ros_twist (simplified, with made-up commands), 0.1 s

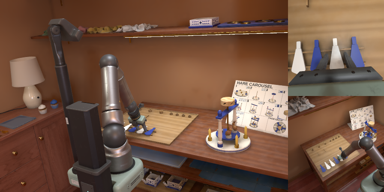R 512 168 808, 42 1 -91, 1 -100 -1, 50. Camera -850 -786 1594, 79 53 -32, 52 -85 -10

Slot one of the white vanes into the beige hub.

twist: {linear: {x: 0.000, y: 0.000, z: 0.000}, angular: {x: 0.00, y: 0.00, z: 0.00}}
gripper: {position: 0.000}
